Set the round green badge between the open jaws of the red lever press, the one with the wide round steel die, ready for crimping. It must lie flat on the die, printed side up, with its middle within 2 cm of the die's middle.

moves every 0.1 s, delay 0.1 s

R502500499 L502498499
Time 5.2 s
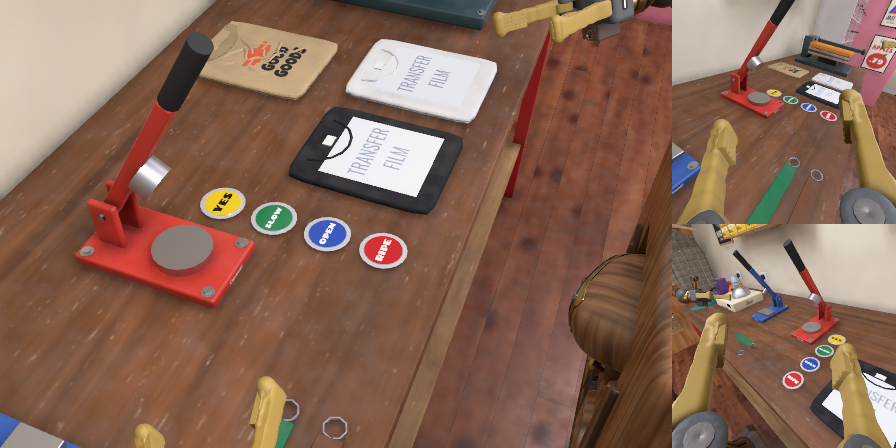C546 R556616443410508457464542583100e671640432 L474636327489506599590458512100e513582221

R497503500507501500500 L501499497
R489510501518502500500
R481517501529502499500
R475522501536502499500
R473524501540501498500e479474534
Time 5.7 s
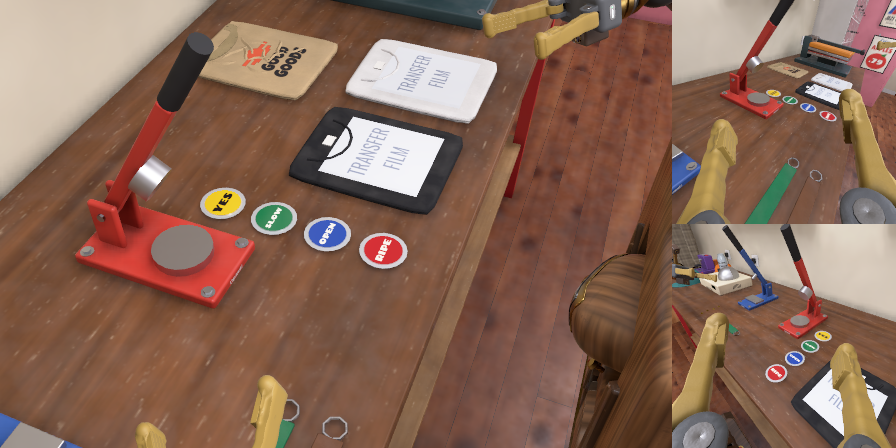C546 R552620444409517461466524591100e670638434 L474636326489506599590458512100e513583221

R471524500542499497500
R471524499543497496500
R470524498543495496500
R470523497542493495500
R469522496542491494497
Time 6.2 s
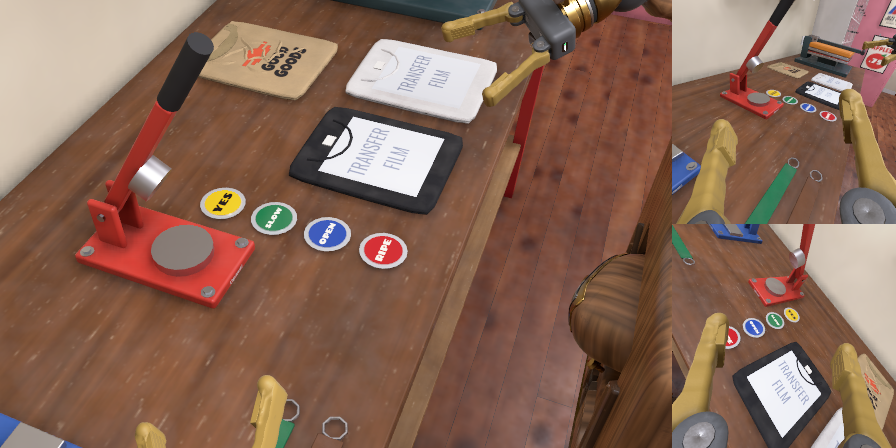C546 R539631444412541476462470588100e664629444 L474636326489506599590458512100e513583220

R469522495541489493500
R469522495540487493493
R469522494540486492500
R469522494539484491490
R469522494538483490500
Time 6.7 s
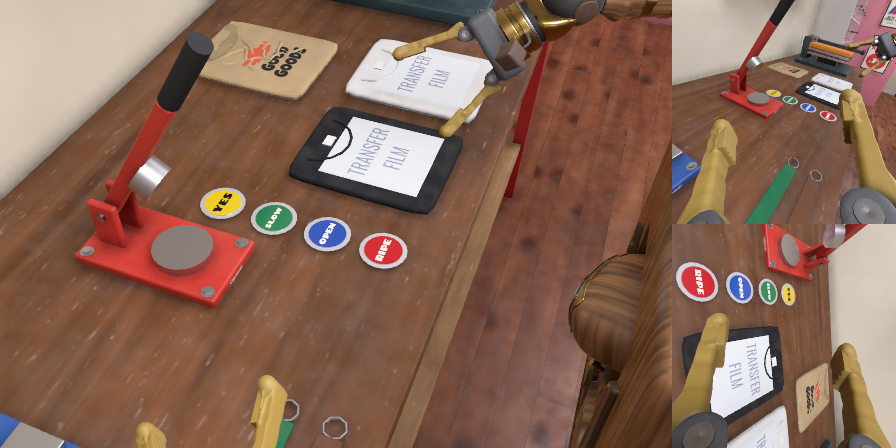C546 R525640442420559491445434550096e649617457 L474636326489506599590458512100e513583220

R469522494537481490497
R469522493536480489500
R468522493535478489496
R468523492534477488500
R468523492533475488497
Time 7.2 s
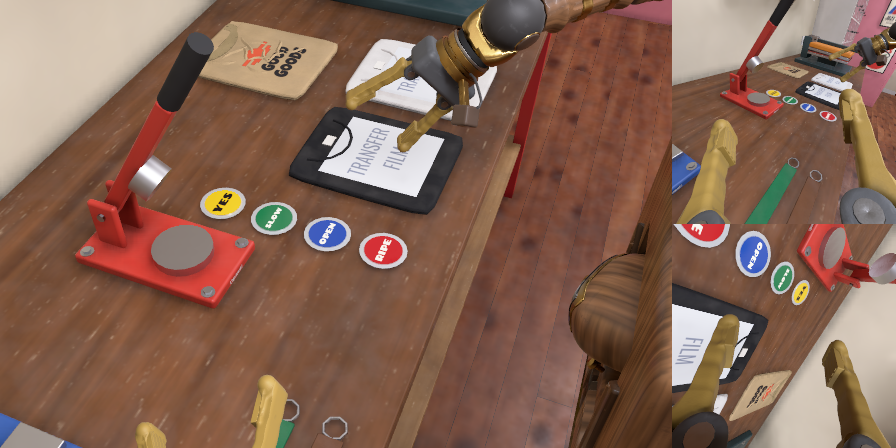C546 R511650439431572504428431495083e625606465 L474636326489506599590458512100e513583220

R468524492532474487500
R469524492531473487497
R469524493530472487500
R469525493529471487500
R469527494527470487500
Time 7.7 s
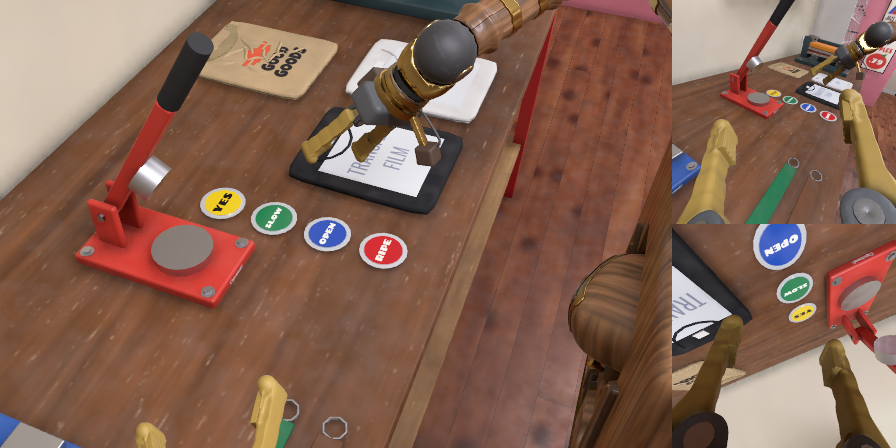C546 R497660436442580514430460441077e599598465 L474636326489506599590458513100e513583220

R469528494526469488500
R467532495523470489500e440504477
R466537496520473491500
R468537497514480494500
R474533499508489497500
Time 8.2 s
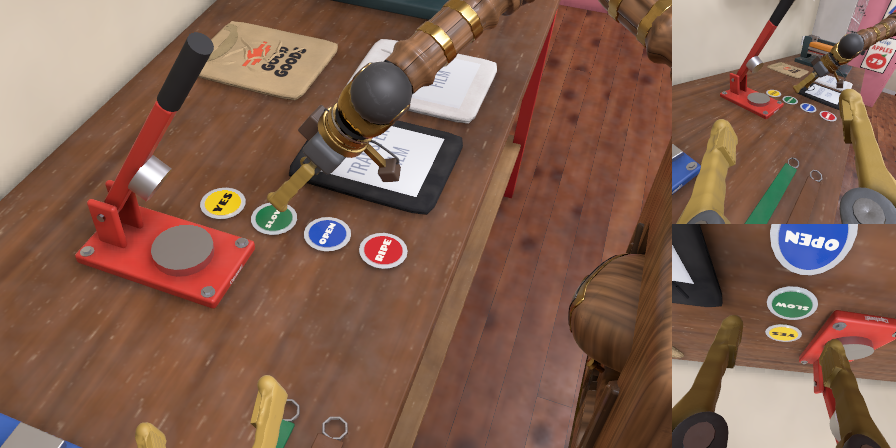C546 R483674435448583519458495409077e577596457 L474636326489506599590458512100e513583220

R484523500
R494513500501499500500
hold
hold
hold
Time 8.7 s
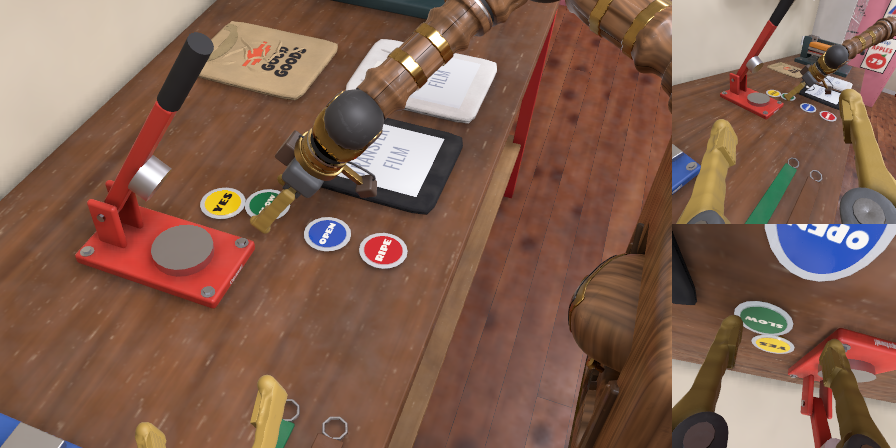C546 R477681435449583520464500407077e568599453 L474636326489506599590458512100e513583220

R502499499
hold
R499499504
R495499512
R492502518500501500500
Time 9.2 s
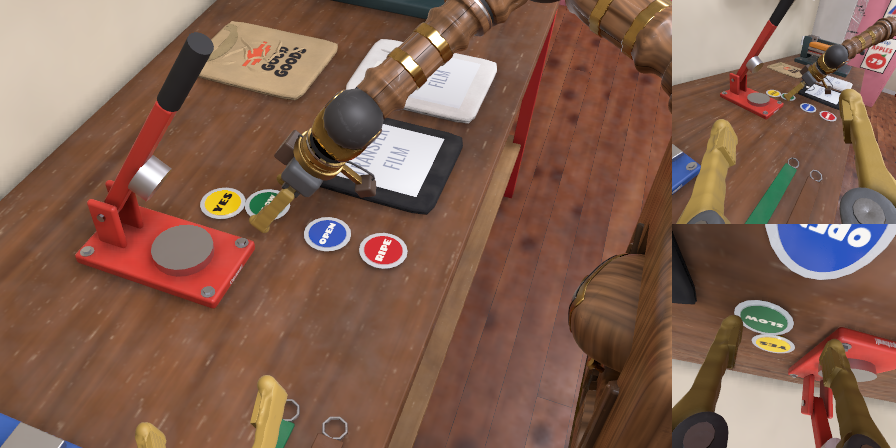C546 R476681435448583520464500407077e568600453 L474636326489506599590458512100e513583220

R491505520
R493509516
R496513512
R499514507
R501514503
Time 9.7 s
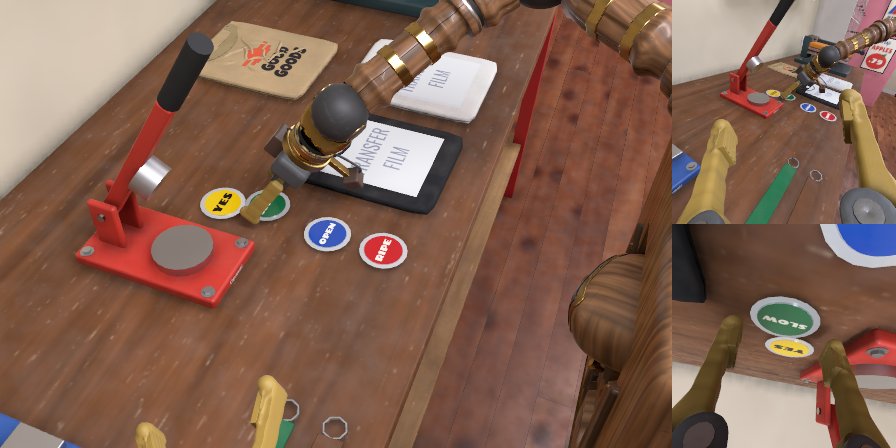C546 R472685442449583520463500407077e567601453 L474636326489506599590458512100e513583220

R502511501
R503508500e487516493
R503505499
hold
R503502499
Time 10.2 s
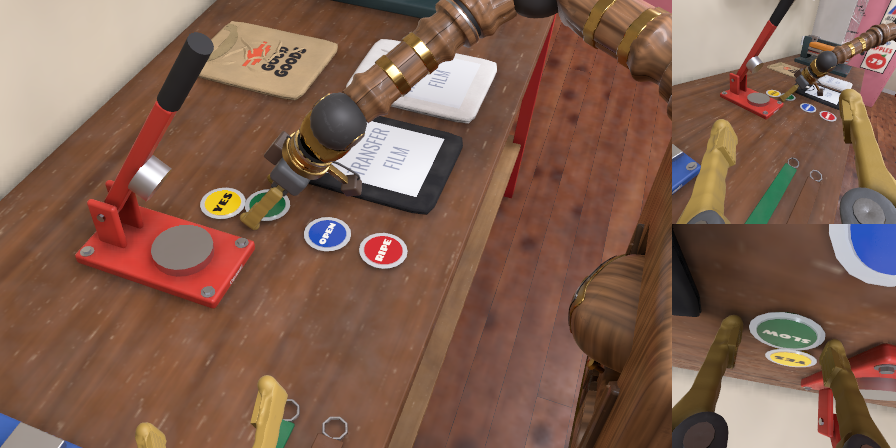C546 R472688443448583520463500407077e566604453 L474636326489506599590458512100e513583220

R503502499500501499490
R503502499500501499490
R503502499500500499490
R503503500500500500484
hold
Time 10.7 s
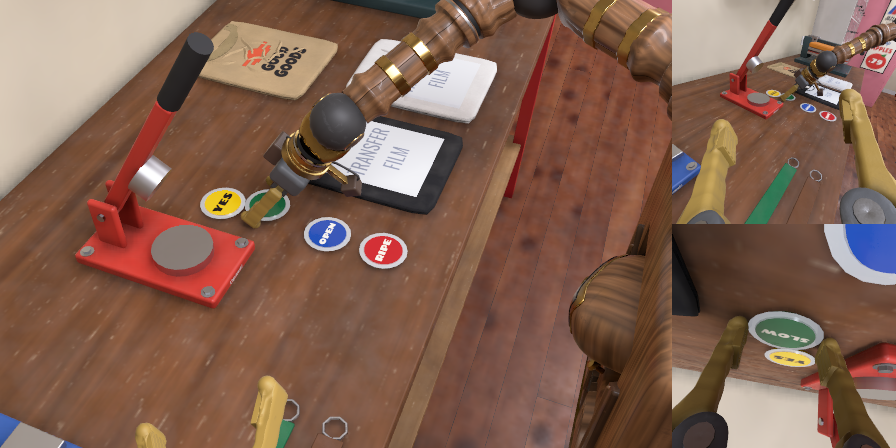C546 R472688443449583520463500407068e566604453 L474636326489506599590458512100e513583220

hold
hold
hold
hold
R503499499500500499494
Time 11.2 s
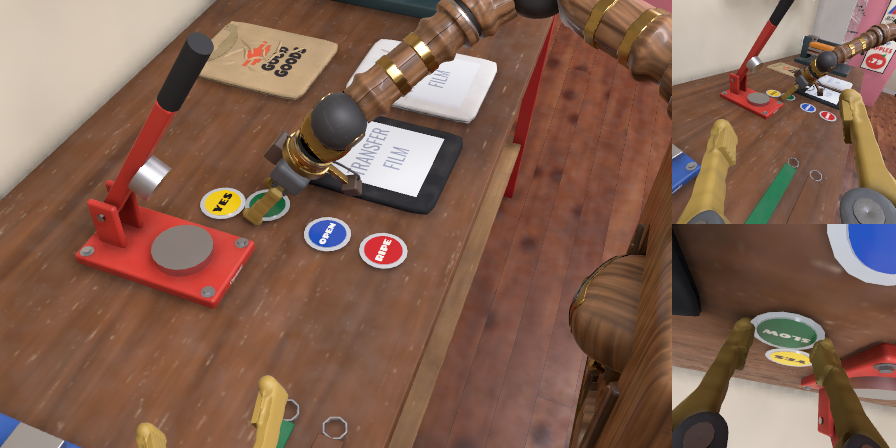C546 R472688443448583520463500407056e567604453 L474636326489506599590458512100e513583220

R502493499
R502483497
R501472495
R501469491
R500473489
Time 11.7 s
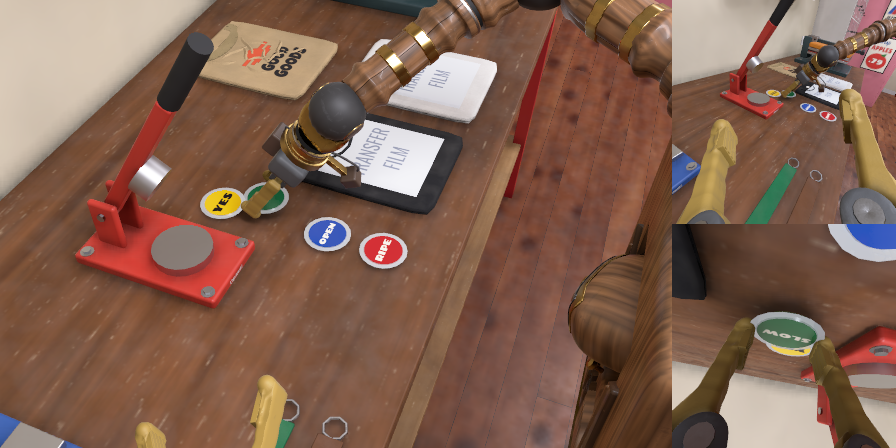C546 R472682442449583520463500407056e567602453 L474636326489506599590458512100e513583220

R500481490
R501489493
hold
hold
R502499499
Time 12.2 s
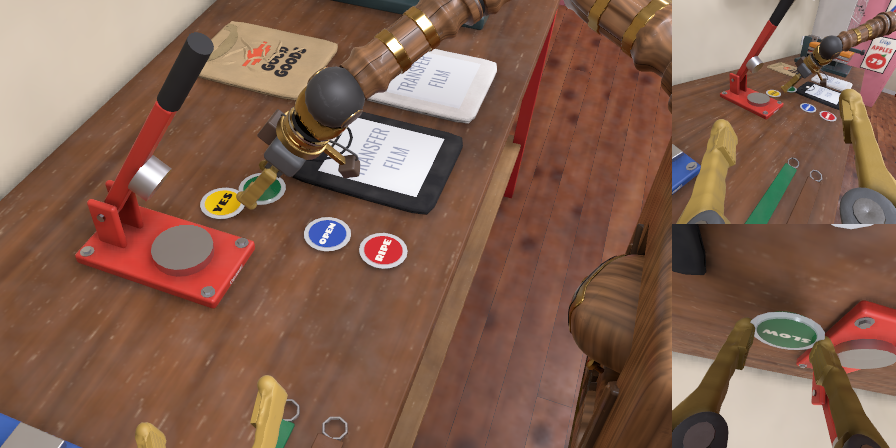C546 R471676439449584520463500407056e567597452 L474636326489506599590458512100e513583220

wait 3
R504499499
hold
hold
R503499499
R503499499
hold
hold
R498497490
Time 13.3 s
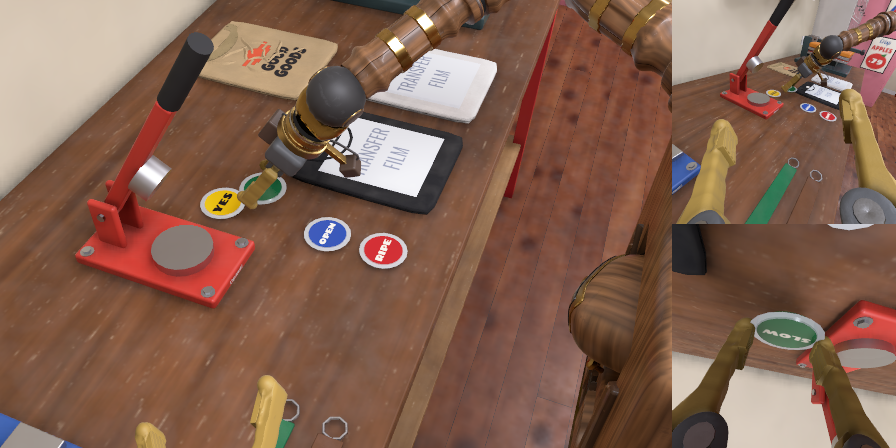C546 R472676439449583520463500407056e567597452 L474636326489506599590458512100e513583220

R492496479e477508485
R483494464500501500500
R476495454
R470497450
R467500451501501500500e453514455
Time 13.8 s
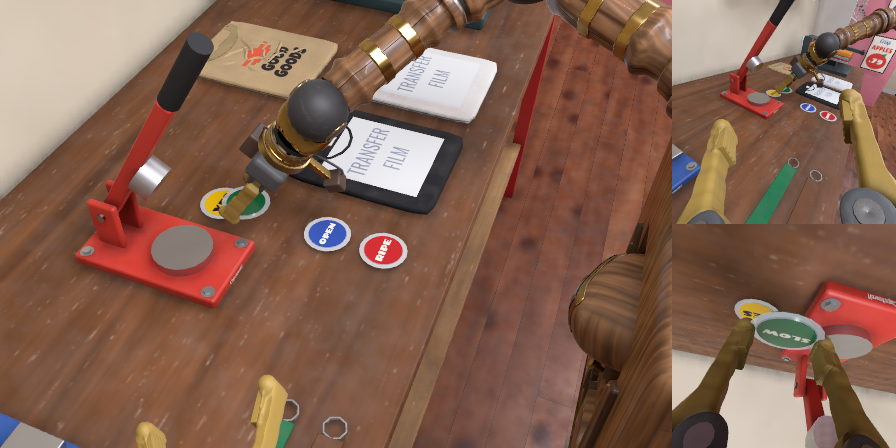C546 R465675428449584521462500407056e561597447 L474636326489506599590458512100e513583220

R466503460e457520456
R466506470e463526459
R471510483
R476511492
R484511499
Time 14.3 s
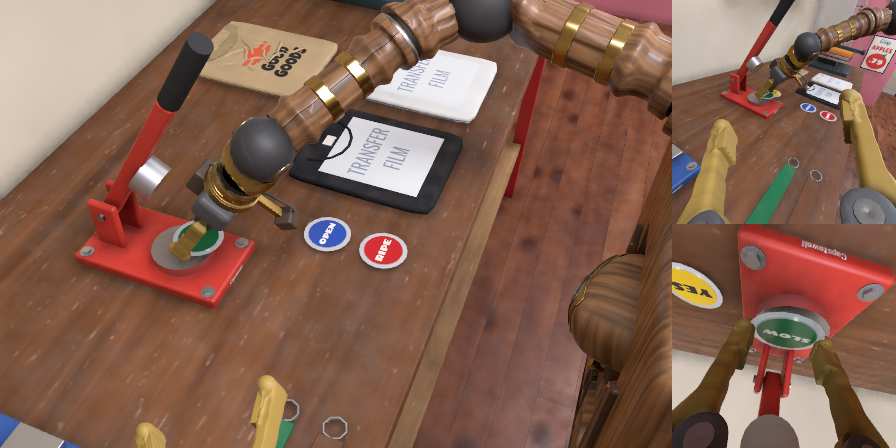C546 R451677415450584522462501408056e546600433 L474636326489506599590458512100e513583220

R490509502
hold
R500502501
hold
hold
hold
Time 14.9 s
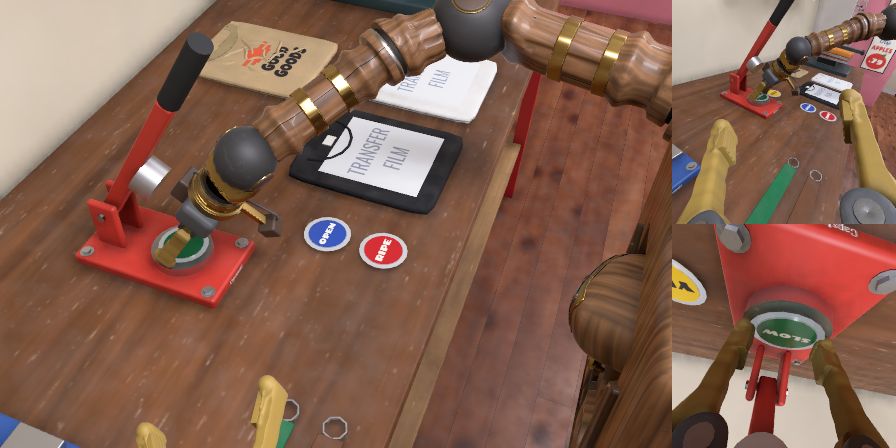C546 R446680415449583521462500408056e543604429 L474636326489506599590458512100e513583220

R503500500500500500518
hold
hold
hold
R505496498
R509491496
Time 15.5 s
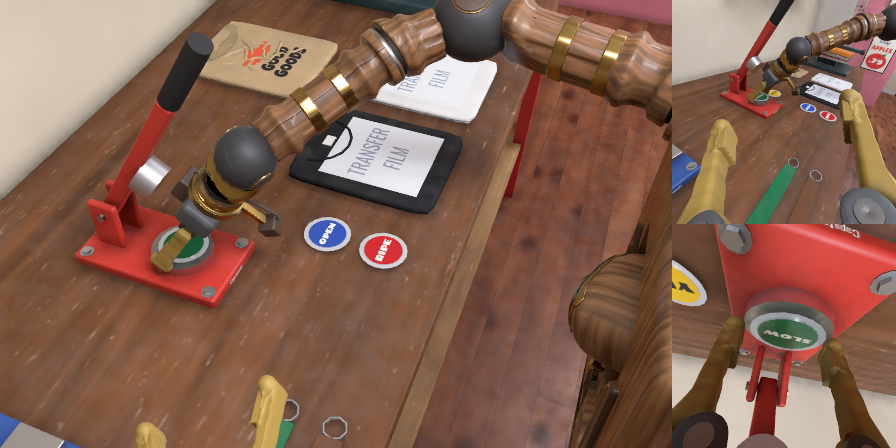C546 R446680416449584521462500408074e543604429 L474636326489506599590458512100e513583220

R517483494501500500503
R525476490
R533470487500500500512
R539467483e512483512
R544467482500501500511
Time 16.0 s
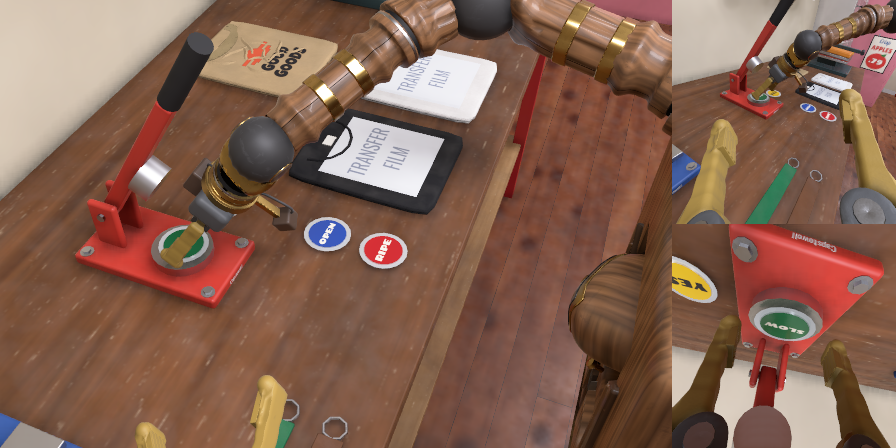C546 R452674413449583521462500407087e546598432 L474636326489506599590458512100e513583220

R545468482
R542471483500501500503
R536476485
R527483489500500499500
R517491494
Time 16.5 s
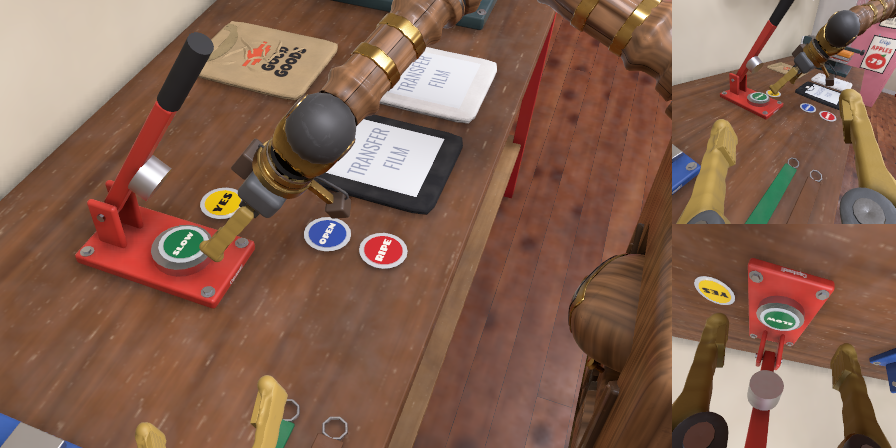C546 R469661406448583521461500408100e554587438 L474636326489506599590458512100e513583221

hold
hold
R502499499
hold
hold
